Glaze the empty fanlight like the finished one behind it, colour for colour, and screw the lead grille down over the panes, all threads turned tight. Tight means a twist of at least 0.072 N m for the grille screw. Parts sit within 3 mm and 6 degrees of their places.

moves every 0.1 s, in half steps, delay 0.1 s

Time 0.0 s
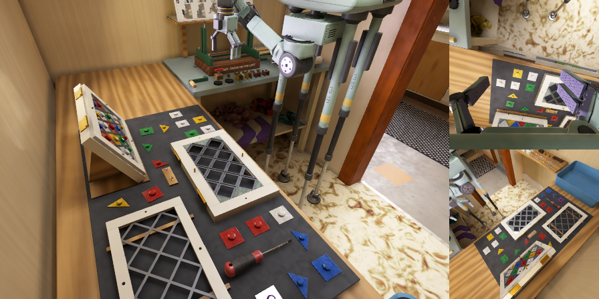C538 R501583510500600500565500424120e527561587

hold
B501502499
B503506497
B507511495
B510517492
B514522489
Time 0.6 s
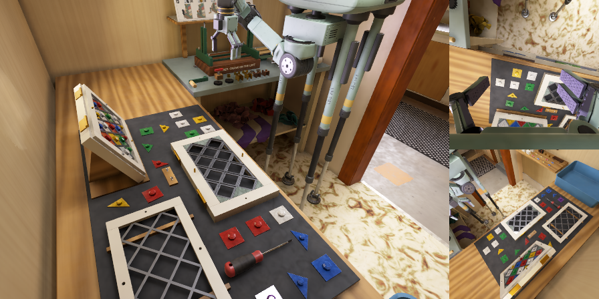C538 R501583508500600500564500423120e528561585

B516527487
B519531485
B522535483
B524538481
B525541480
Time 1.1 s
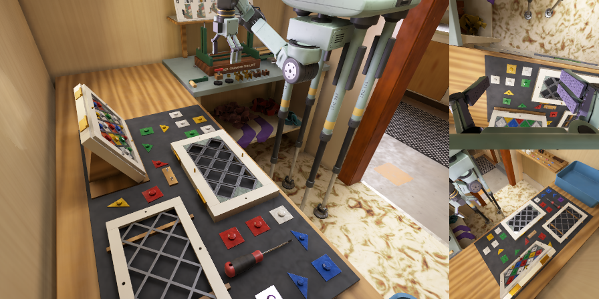C538 R501583496500600500559500420120e532561573

B526542479
B526542480
B526542480
B525541480
B524539480
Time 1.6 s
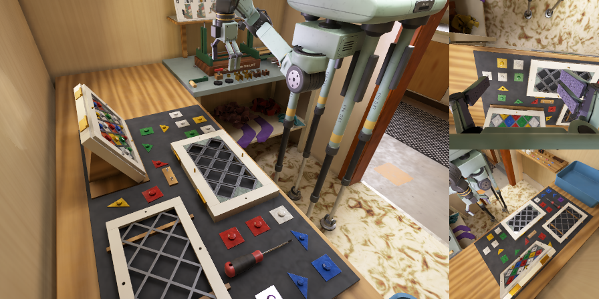C538 R500583479500600500553500415120e537561553

B523537482
B521534484
B518530485
B516526487
B513521490
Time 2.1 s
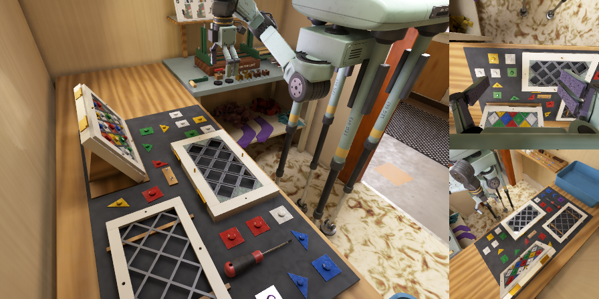C538 R498583465500600500548500412120e540561536

B510517492
B507511494
B503506497
hold
hold
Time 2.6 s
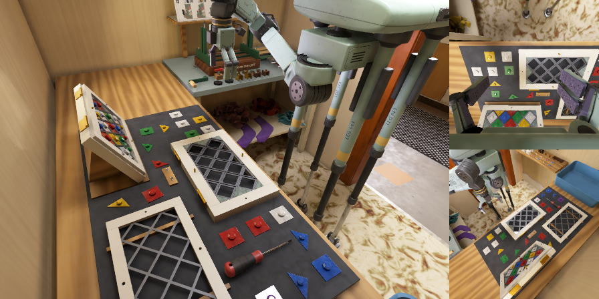C538 R497583460500600500546500411120e541561529

hold
hold
R497510505500504500460e509498504
R493522510500506500460e523492506
R488540516500508500460e529496511
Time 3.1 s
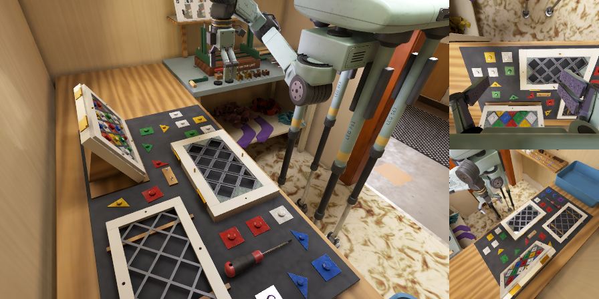C538 R497584461500600500544500410119e542561530

R483556524500510500460e526514516
R478574531500510500460e518534520
R474588536500510500460e513550524
R474594536500510500460e522534521
R474594536500510500460e530516516
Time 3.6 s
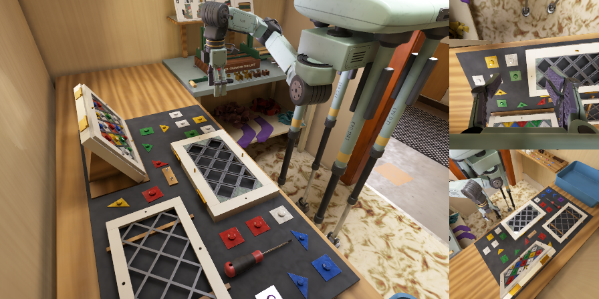C538 R492603469501600500536500407080e547567534

R476594534499510502460e524524515
R477598533499508502468
R479600529502508501500
R483598524502510501500
R487584518500510503500
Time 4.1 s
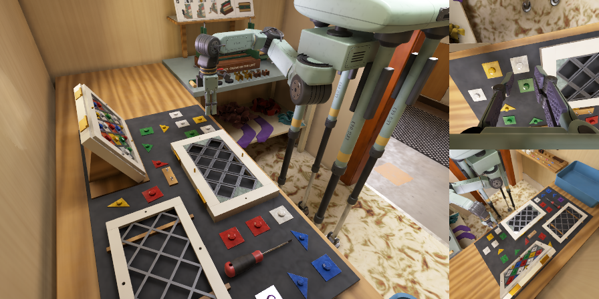C538 R485629477501600500528500404034e551576538

R492570511499510502500
R497552505500510500500
R499534502502508501500
R500518500
R500508500500502500500
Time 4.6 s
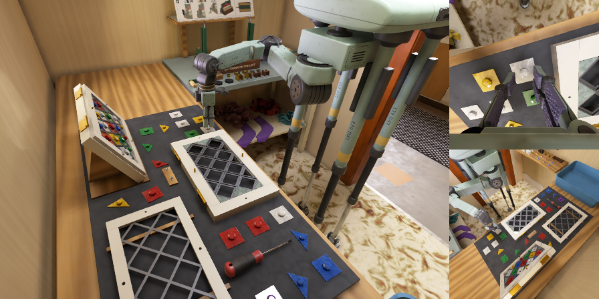C538 R484645479500600500520500402034e551584539

R500504500
hold
R500500500
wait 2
R500510500
R498518499
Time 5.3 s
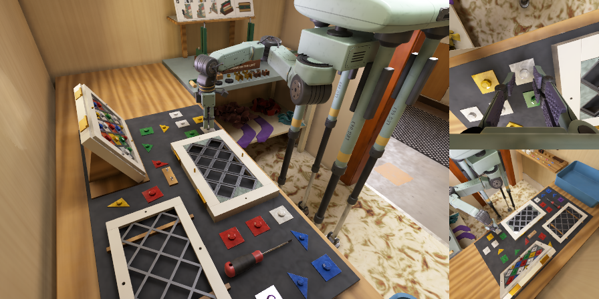C538 R484645479500600500519500402034e551585539

R498520499
R500516500
R500510500
hold
R500502500
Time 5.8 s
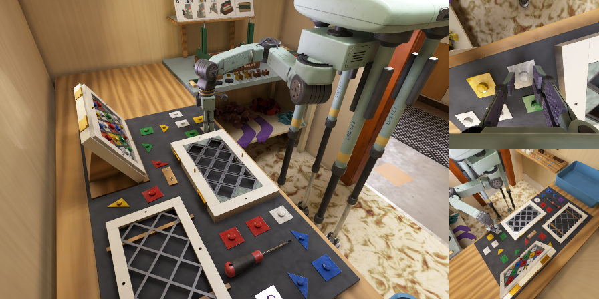C538 R484649479500600500519500402034e551587540

R500500500500500500466
hold
hold
hold
hold
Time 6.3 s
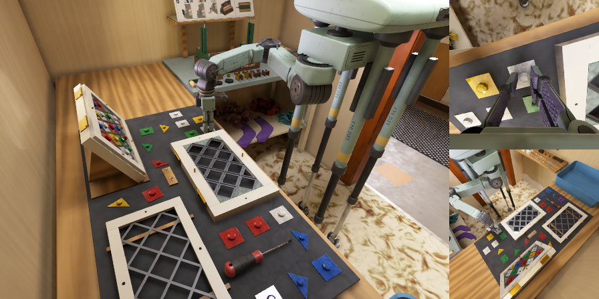C538 R484650479500600500519500402021e551587540

hold
hold
hold
R500498500
R500488500
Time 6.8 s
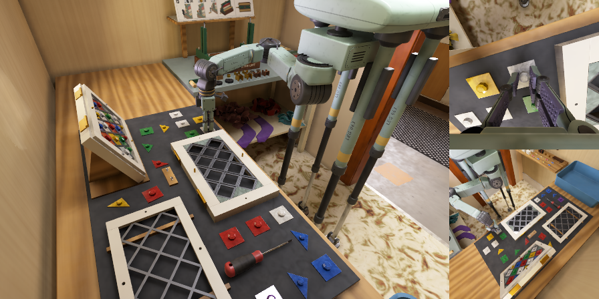C538 R484650479500600500519500402020e551587540

R501476496500502500500
R503460485500510500500
R504450466500520500500
R507454439500524500500
R510464417500524500500
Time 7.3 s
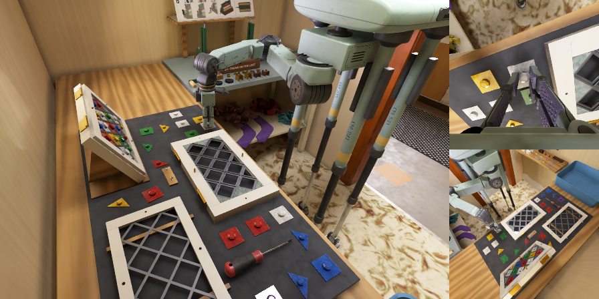C538 R484642476500600500512500401020e549582539

R512476400500526500500
R512488398500526500500
R513496396498524499500
R513498396497524500500
R512498393497526500500
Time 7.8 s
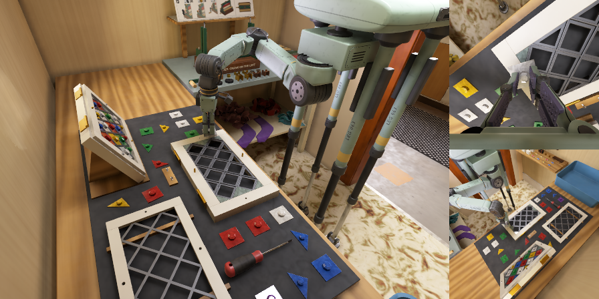C538 R487636450500600501489501401020e531574529

R512500393500526500500
R512502393500526500500
R514502394497526500500e434474421
R514502397497526500500
R512502400500526500500
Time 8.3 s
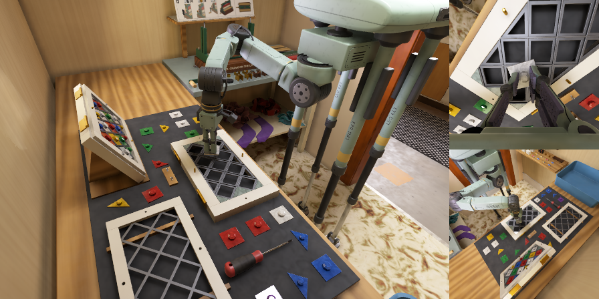C538 R491636422500600501466501406020e511568509

R508508413500524500500
R508512430497524500500
R506516453497518500500
R503518475499512502500
R501514491
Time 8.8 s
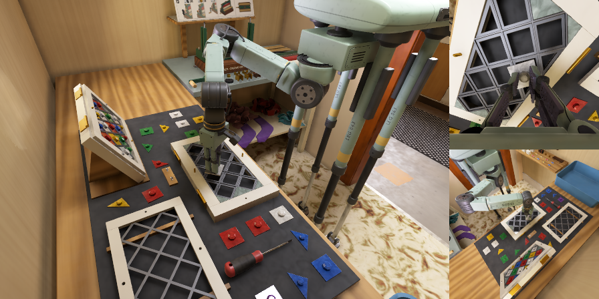C538 R493639401500600500446500416020e499565490

R500508497
hold
hold
hold
R500504500500502497500
R500508500
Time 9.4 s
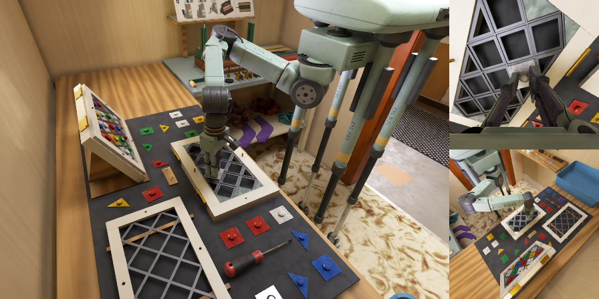C538 R493641400500600500444500417020e498566489

R500510500
R500508500
R500506500
R500506500
hold
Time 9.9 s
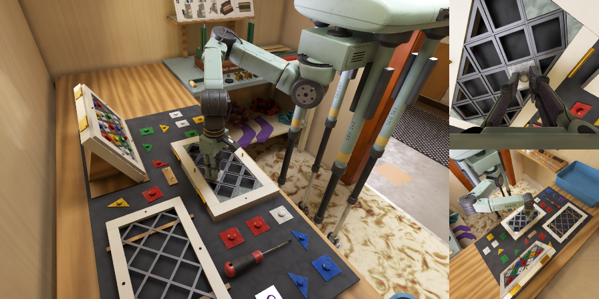C538 R493643400501600500444500417020e498567489

hold
R500502500500500500510
R500498500500500500509
R500488500
R496478499500502500510
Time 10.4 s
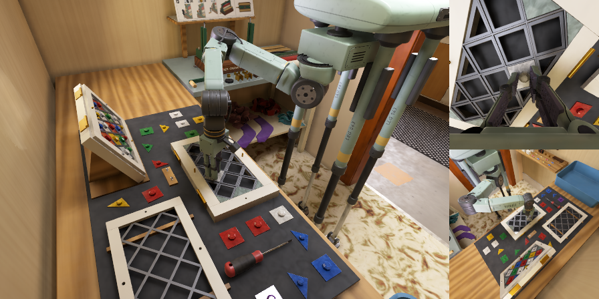C538 R493643399500600500444500417024e498567489

R476474493500510500500
R453474484501520498500
R433482477501526498500
R420490475502528501500
R417496472500526503500
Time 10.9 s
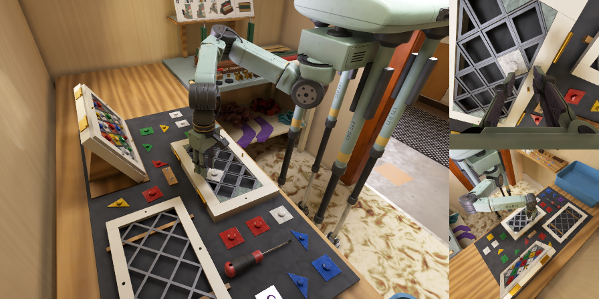C538 R484637396501600500434501425034e497565485

R418498471499526502500
R415502471500526500500
R417504472500526500500
R418508474500526503500
R418512474500528503500
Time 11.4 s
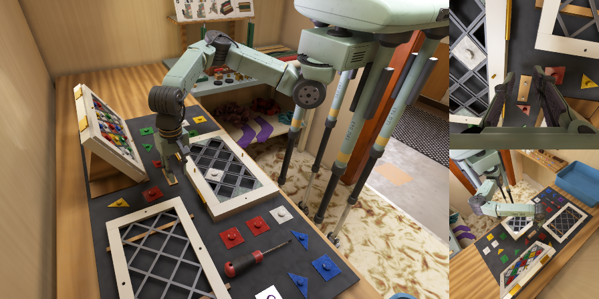C538 R462637389501600500417501444034e492568473

R427522478500528503500
R441530480499526502500
R464532489499518502500
R485530494499510502500
R496520499500506503500
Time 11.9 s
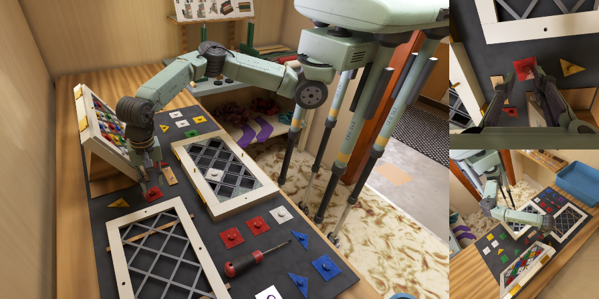C538 R445643384501600500407501464034e489574462

R500510500
R500504500
R500502500
hold
hold
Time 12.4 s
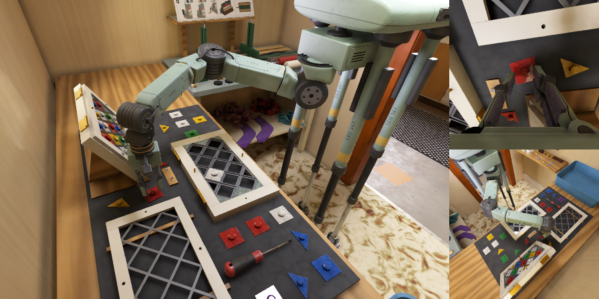C538 R444646383500600500406500466034e488575462

R500510497
R498520496
R500522497498500499500
R501516498
R500510500
hold
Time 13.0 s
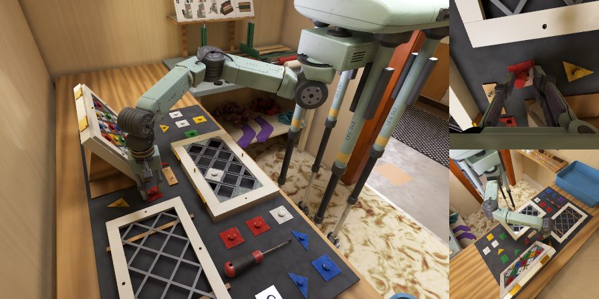C538 R444649383501600500406500466034e488577461

R500502500
R500502500500500500466
hold
hold
hold
hold
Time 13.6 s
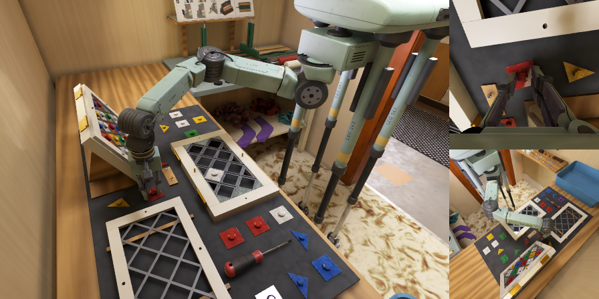C538 R444650383500600500406500466024e488577461

hold
hold
hold
hold
hold
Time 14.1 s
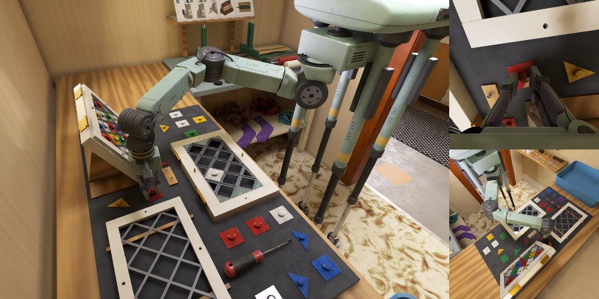C538 R444650383500600500406500466020e488577461

R500494500
R500484500500498500500
R504468508500494500500
R510452520500486500500
R522450538500480500500
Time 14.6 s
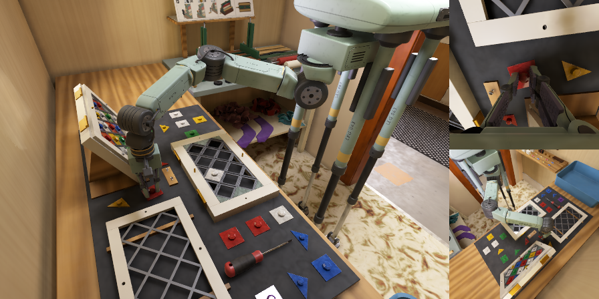C538 R445647383500600500406500465020e488575462

R534458556500478500500
R539472570500478500500
R543482575501478498500
R546490577500478497500
R546496577501478498500
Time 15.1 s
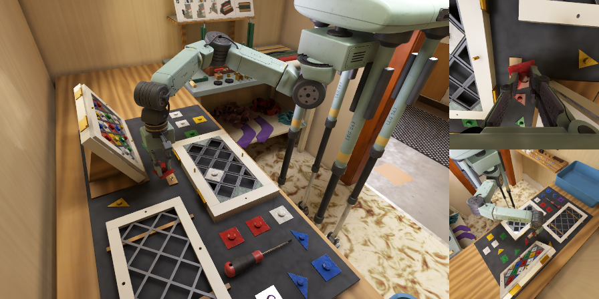C538 R453637398499600500415499447020e494568479

R545498579501476498500
R545500579501476498500
R543502577500478497500
R546504580501478498500
R542506572501478498500
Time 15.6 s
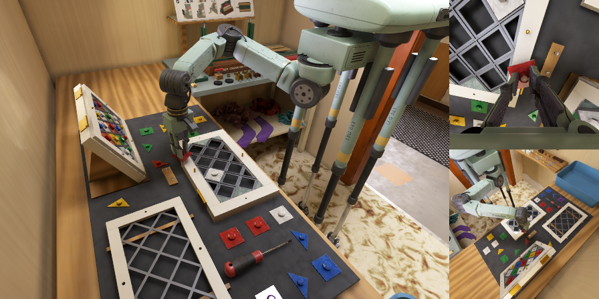C538 R465636419500600500429499430020e504567501

R538510564501478498500
R530516551501482498500
R518518530500488500500
R508518513500492500500
R502512504
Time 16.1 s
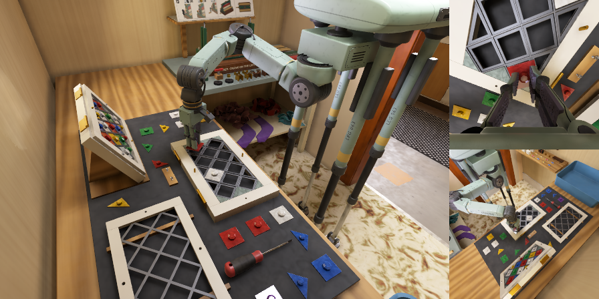C538 R474640434500600500442500419020e515569515

R500506503
R500502500
hold
hold
hold
R499504502
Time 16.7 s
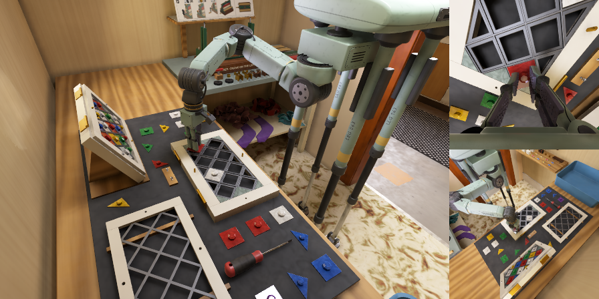C538 R475641435500600500443500418020e515570515

R499506502
R499508502
R500508500
R500508500
R500506500
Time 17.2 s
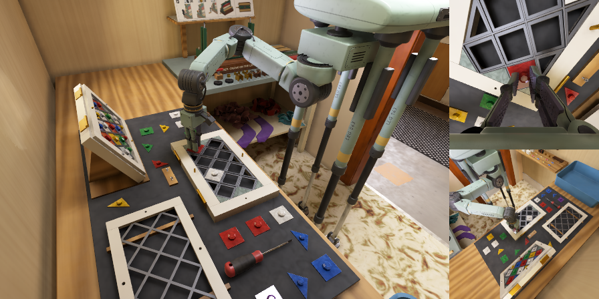C538 R474643435500600500443500418020e515571515

hold
hold
R500502500500500500510
R500500500500500500509
hold
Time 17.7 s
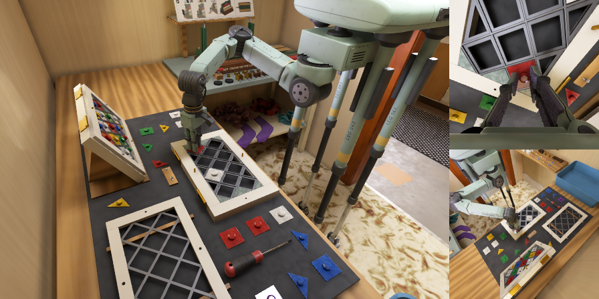C538 R474644435500600500443500418027e515571515

hold
R500494500
R500484500
R488474506501506498505
R469472520501514498500
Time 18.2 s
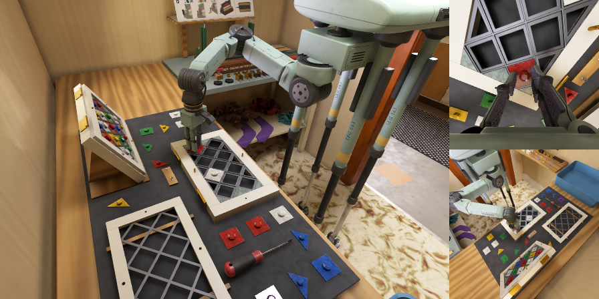C538 R474641435500600500443500418029e515570515

R447480536500520500500
R429488548500522500500
R419492555500524500500
R419496555502522501500
R418500557502522501500
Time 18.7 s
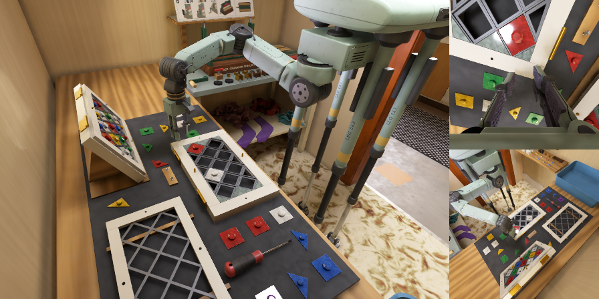C538 R458637446501600500428501431034e515569515

R415500557500522503500
R413502556500524503500
R416502556502522501500
R416506556502522501500
R416510556502522501500
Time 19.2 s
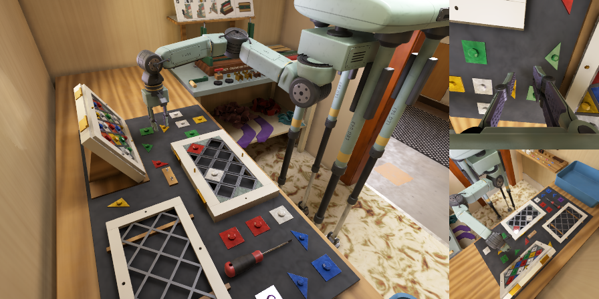C538 R435637462501600500415501447034e511572512

R422516550502524501500
R435524542500524503500
R457530529500518503500
R477528515500512503500
R490524503502508501500
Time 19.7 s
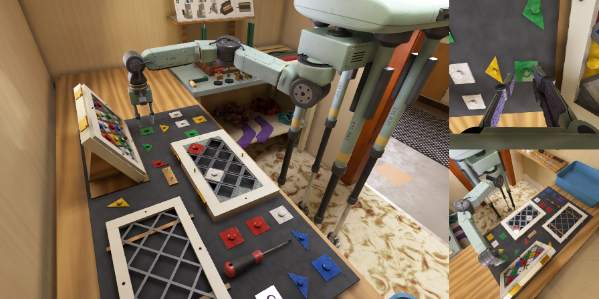C538 R419643473501600500407501464034e504578504

R497514500
R500506500
R500502500
hold
hold
R500510500
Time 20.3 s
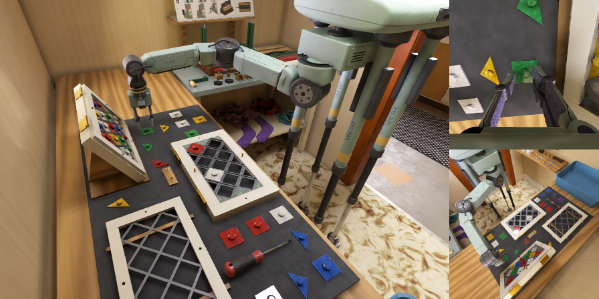C538 R418645473500600500406501467034e503580504

R500520500499500502500
R500522500
R500516500
R500510500
R500506500
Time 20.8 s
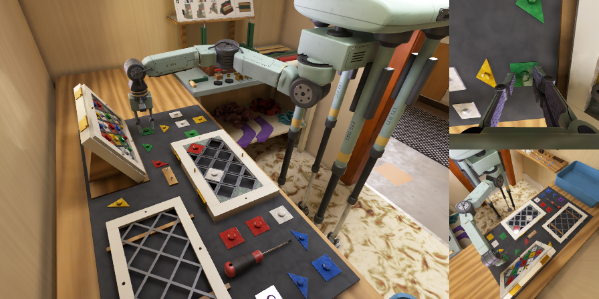C538 R418649473500600500406500467034e503582504

hold
hold
R500502500500500500466
hold
hold
hold
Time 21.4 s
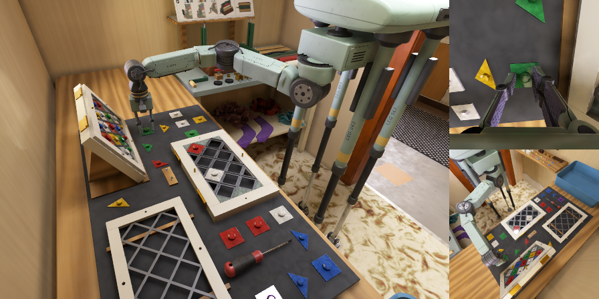C538 R418650473500600500406500467025e503582504

hold
hold
hold
R500500500
R500494500
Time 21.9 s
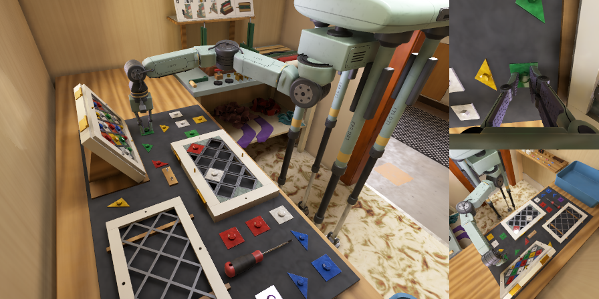C538 R418650473500600500406500466020e503582504

R500482500
R508466496500506500500
R520452490500516500500
R540450475500520500500
R562458461498522499500
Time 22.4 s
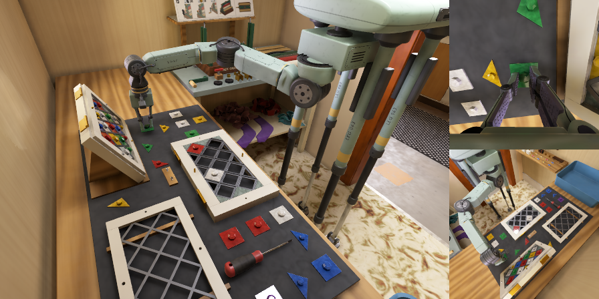C538 R420644472499600500404499472020e504578506

R581470452500522497500
R592480447500522497500e537458527
R595490443498522499500e537460524
R596496441498522499500e532470520
R595500443500522497500
